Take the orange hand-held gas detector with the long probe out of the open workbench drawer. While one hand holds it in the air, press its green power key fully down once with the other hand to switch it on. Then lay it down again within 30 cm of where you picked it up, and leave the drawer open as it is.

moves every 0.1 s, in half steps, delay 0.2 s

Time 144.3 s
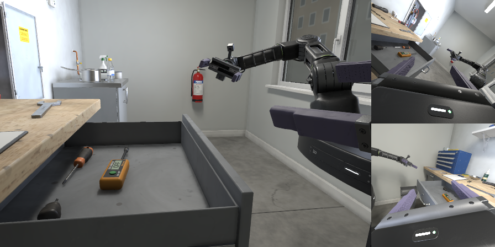C513 R528502463467507406411463528110e632476529 L539506329457507590581459542110e650487286

hold
Re495484495
Re488460482
R502498501e484446475 L502498501
R502498501e481444472
Re477446469
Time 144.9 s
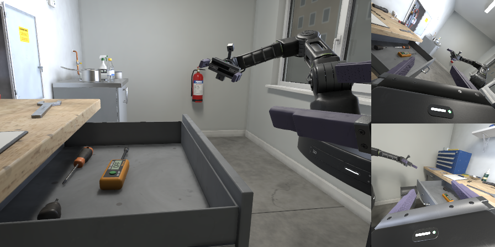C513 R528502463467507406411463528110e631472527 L539506329457507590581458542110e650487286

R501500498500500500488e473450468
R495498486505500497500
R488496468511502490500
R480496449519504484500
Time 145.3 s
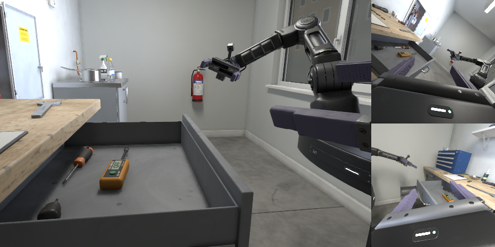C513 R528502463467508406411464528098e626460520 L539506329457507590581458542110e650487286

R474496435524504481500
R470498426526504480500
R466502427526506480500
R459506427526506480500
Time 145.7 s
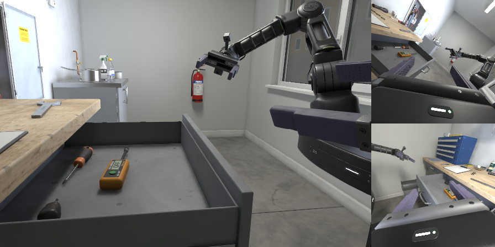C513 R523501451467526409408471525098e622449510 L539506329457507590581458542110e650487286

R453510427527506478500
R447518428526506480500
R439524432524504481500
R433530441521504485500e417482360
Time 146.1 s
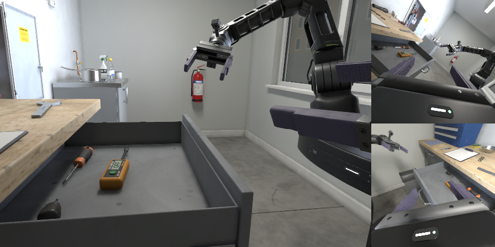C513 R513503434470549418405481524098e613438494 L539506329457507590581458542110e650487286

R430538446518504488500
R427544456515504490500 L501498502
R425548463513504491500
R426552466510504492500
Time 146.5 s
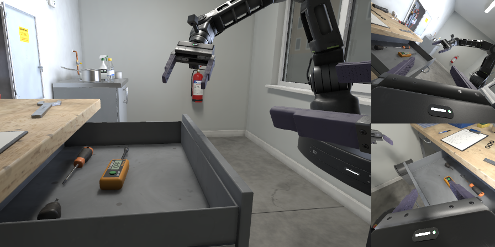C513 R498511420475565428403489524098e595434464 L539506329457507590581458542110e650487286

R428554468508504494500
R430558469508502494500
R432562467510502494500
R437564465509504496500e441568457
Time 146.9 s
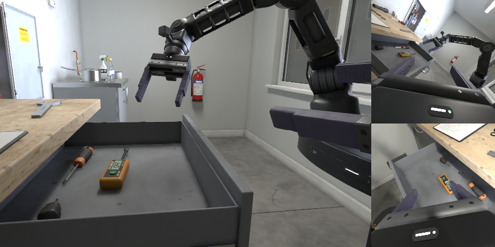C513 R481523412479572434403495525098e576444448 L539506329457507590581458542110e650487286

R441566466509504496500e446574461
R447566467509502496500
R451568466509502496500
R462558473507504496500
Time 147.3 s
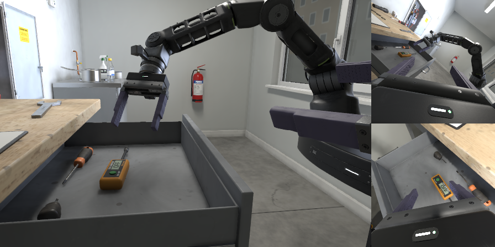C513 R468539403483578440403498526098e562460439 L539506329457507590581458542110e650487286

R472544480505502497500
R484522491
R494506498
hold
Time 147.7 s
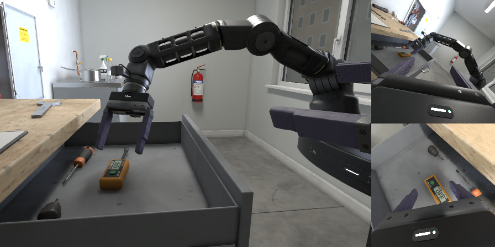C513 R460551397485581444403501526098e553476436 L539506329457507590581458542110e650487286

hold
hold
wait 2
R503496505
hold
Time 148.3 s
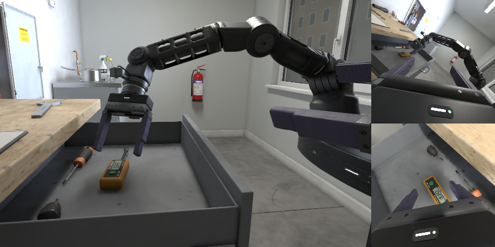C513 R459552397485581444404500527098e553477436 L539506329457507590581458542110e650487286

hold
hold
R497520489500502500500
R492540477
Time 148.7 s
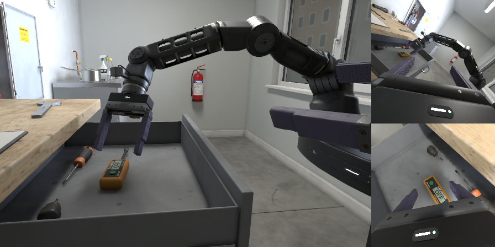C513 R460551397484581444404500527098e553477436 L539506329457507590581458542110e650487286

R491548481500502500500
R496546491
R499544498
R502536501
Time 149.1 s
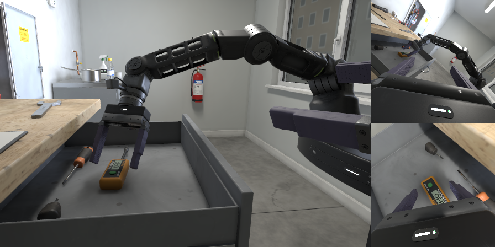C513 R458560393484582444404500528098e551482435 L539506329457507590581458542110e650487286

R502520501
hold
hold
R501498502500500500460
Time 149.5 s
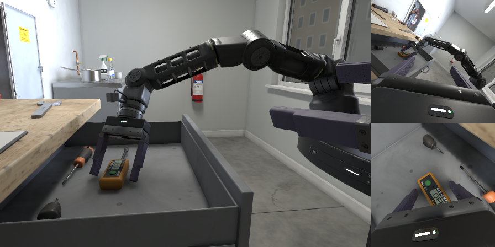C513 R458566393484581444404500528098e550486435 L539506329457507590581458542110e650487286

R501498502500500500460
R501498502500500500460
hold
R501498502500500500460
R501498502500500500460
R501498502500500500460
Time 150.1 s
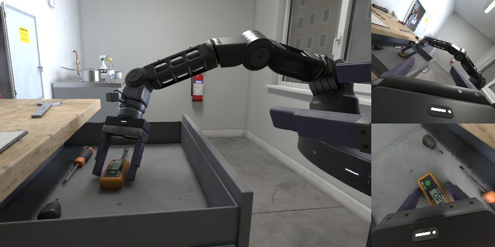C513 R458566393484582444404500528079e550486435 L539506329457507590581458542110e650487286

R503498503499500502490
R503500503499500502490
R502500501500500500460
R500500500500500500490
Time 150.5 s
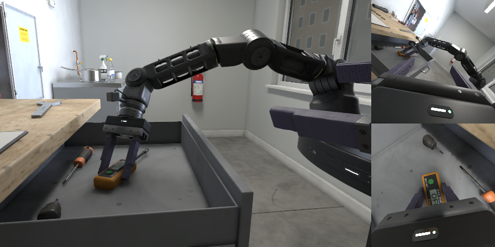C513 R458566393484581444404500528052e550486435 L539506329457507590581458542110e650487286

R501500502500502500490 Le493478504
R501498502500502500460 Le487456511
R502496501500500500460 Le484452514
R502496501500500500490 L503498505500500500460e481454516
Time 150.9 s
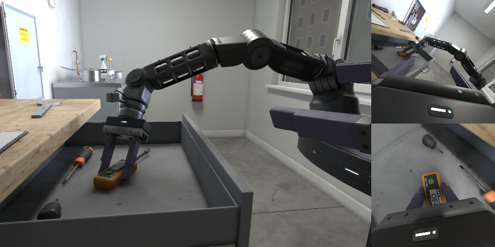C513 R458567393484581444404500528052e550486435 L539506329457507590581458542110e650485287

R504476501500500500490 L498492514494500500460e485450519
R508446502499500502490 L494488529484500498460
R513416499e517454490 L491482547476500496500
R517400498e519452491 L488476559470500496460
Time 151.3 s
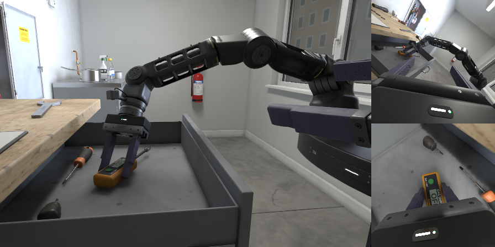C513 R458563393483581444404500529052e550485435 L538505331457510590581460544110e646474291

R521394497501498498500e524450496 L485474564466500495460
R530394498500496500500e527446499 L484474566464500495460
R543402493500494500500e536442497 L484474566466500497460
R556412490500490500500e541438501 L482476566466500497460
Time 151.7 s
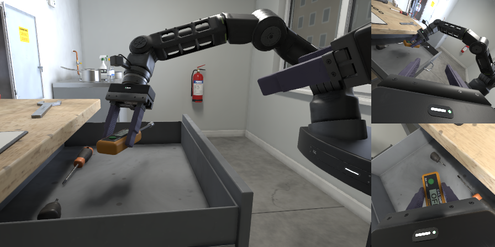C513 R462542392484581444404500528052e556473433 L535500343458532585579468552074e645458300

R559432489500490500500e539442508 L477476564466500495460
R552456491500490500500e532456511 L470478565466500495460
R535476495e517476505 L456480563466500495460
R515490500 L445482560468500496465
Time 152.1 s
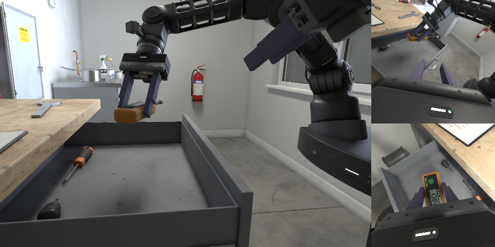C513 R473525389487581443402499522052e565459433 L530495358459555573578480559040e641443316

L431488550474500497500e423454626
L418498536482498499500e406474626
R502496501500498500500 L409512523490498499500e396498603
L407518515494500500500
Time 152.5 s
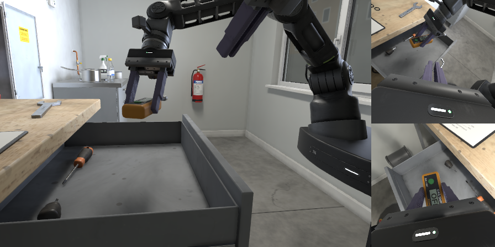C513 R476523389488581443402500520052e568455434 L516492369462571559578491562004e628433338

R502498501 L406522512496500501500
L408524519496500501500
L414526529491498502500
L421528539487498501500
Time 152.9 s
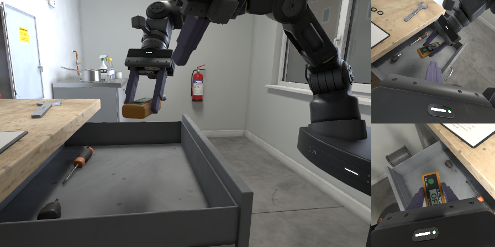C513 R476524389489581443402500519052e568455434 L495497373463575555578493562000e605436356

L437522541487500501500
L456518534487498501500
L476508520491498502500
L494500509
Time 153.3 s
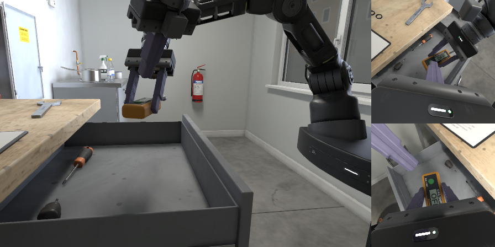C513 R476524389489581443402500519052e568455434 L479504382464580548578498562000e588446365

L500498500
hold
hold
hold
hold
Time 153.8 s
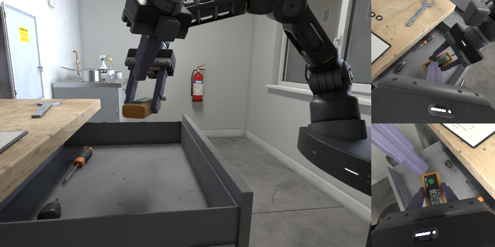C513 R476523389489581443402500519052e568455434 L477505384463581546578500563000e585448367

R502498499 L504494499
hold
hold
R502496501
hold
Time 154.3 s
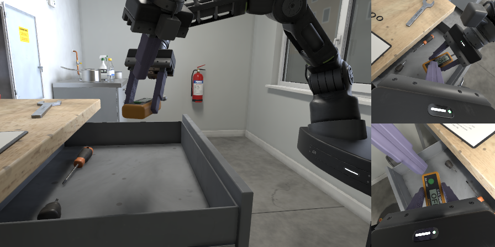C513 R476523389489581443402500519052e568455434 L477504383463581546578500563000e586448367

L501502502
L495518509
L490532514
L490538514
L493534511
L498528508
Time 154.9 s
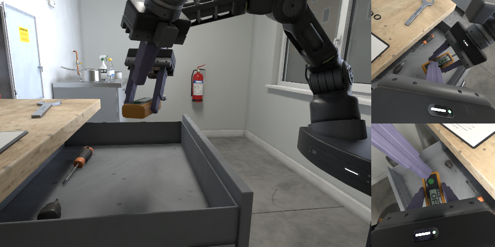C513 R476523389489581443402500519052e568455434 L475508385463581546578500563000e584449368

L501524504e494508509
L502520501e494508509
L502516501
hold
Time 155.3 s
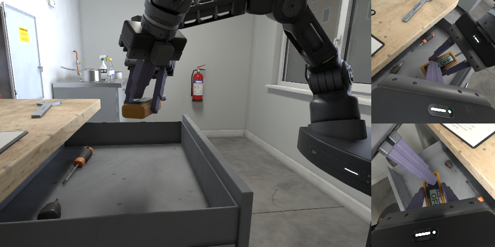C513 R476523389489581443402500519052e568455434 L474515387463581546578500563000e583451369

L502504499
hold
hold
L504480499
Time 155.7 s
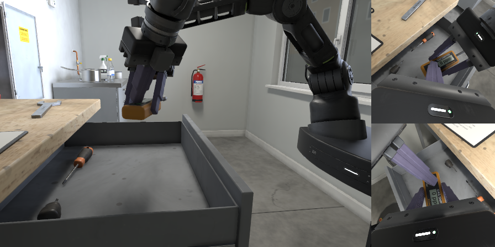C513 R476524389489582444402500519052e568455434 L474517387463581546578500563000e583451370

R498496501498502499500 L507458496
R478512506500506500500 L515442492
R456534511500508500500 L524442486
R443558514500510500500 L545456479
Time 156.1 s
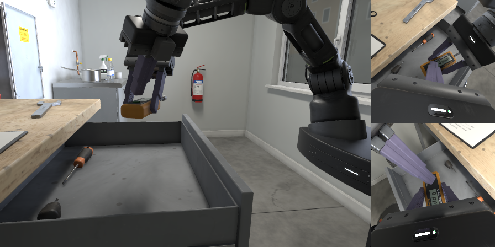C513 R475524389488581443402500520052e567456434 L475511386463581546578500563000e583450369

R443578514500512500500 L563474473
R456590511 L573484468
R469598508499504502500 L575490468500500500540
R480598505 L575490468500500500540e561466479
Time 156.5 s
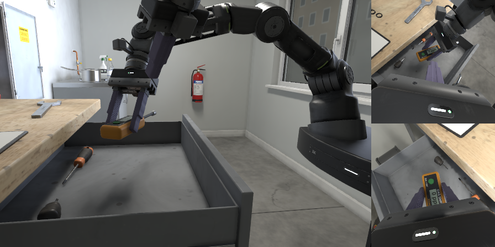C513 R463538391485582444404501527052e558467435 L486503381463581546578500563000e593443366

R486592505 L577490469499502498540
R493572504 L575490468499502498540
R498548501 L570492469499500498540
R502530501 L558494476501500498540
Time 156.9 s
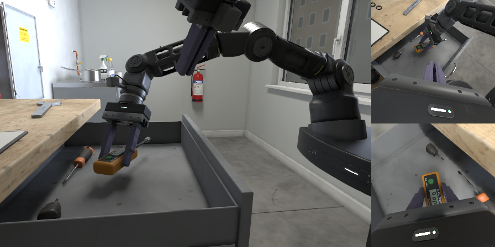C513 R458559393484582444404500528052e551480436 L502501374463581546578500563009e608434361

R501522502 L541494484500500500540
R501512502 L521496491498500499540
L509498498499500498540
L502498501501500498540
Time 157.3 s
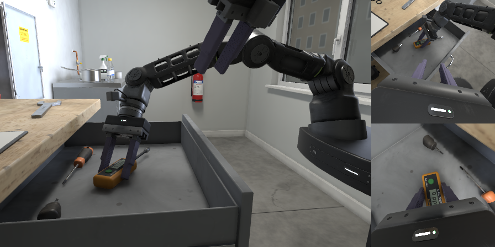C513 R458566393484581444404500528052e550485436 L512500369462580546578500563045e620431352

L502498501500500500540
L502498501500500500540
R502498501500500500533 L502498501500500500533
hold
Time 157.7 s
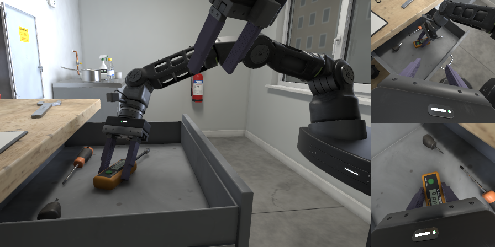C513 R458566393484581444404500528052e550485436 L513500369463581546578500563081e620431351

hold
L504498501
hold
hold
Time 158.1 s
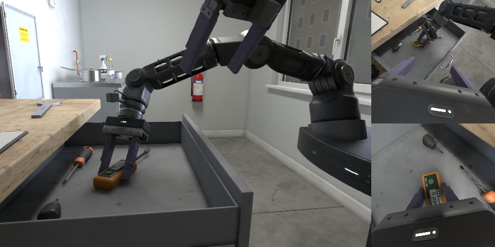C513 R458567393484581444404500528057e550485436 L512500369463581546578500563110e620431352

hold
hold
R504492501e502500492
R505470503
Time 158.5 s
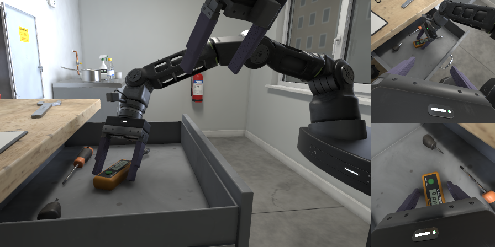C513 R458566393484581444404500528085e550485436 L513500369463581546578500563110e620431351

R509446506
R511422513
R515408514
R517402515
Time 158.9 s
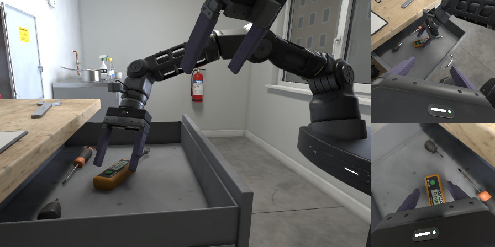C513 R459558394484581444404500528085e551481435 L513500369463581546578500563110e620431351

R521404516
R532410519
R545416525e543436503
R561426529e555430504
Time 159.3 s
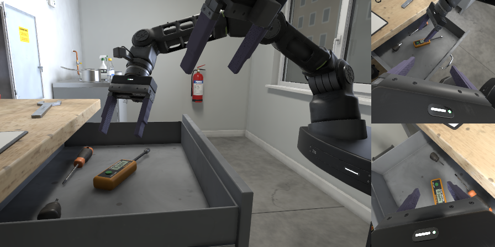C513 R463537397483581444404500528085e557468437 L513500369463581546578500563110e620431351

R571438529e563428511
R577450531e566432518
R577462529e565440521
R564472523e553456520
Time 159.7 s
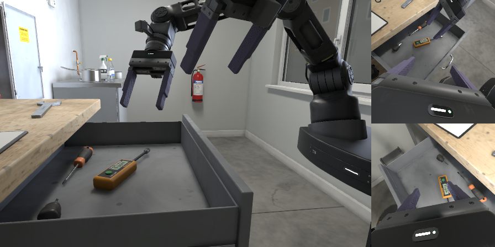C513 R476522403483581444404499528085e569452439 L513500369463581546578500563110e620431352

R545482516e536474514
R525492509
hold
hold
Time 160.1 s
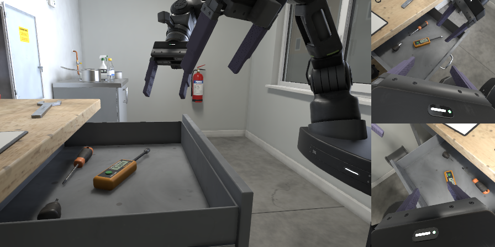C513 R488517408483581444404500528085e581441443 L513500369463581546578500563110e620431352

hold
R502498501
hold
hold
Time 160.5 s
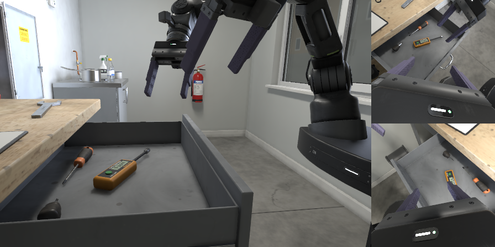C513 R488517408484581444404500528085e582441444 L513500369463581546578500563110e620431352

hold
hold
hold
hold
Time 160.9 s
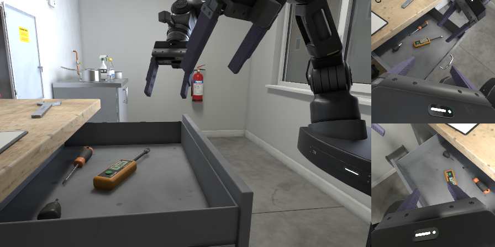C513 R488517408484582444404500528085e582441444 L513500369463581546578500563110e620431352

hold
hold
hold
hold
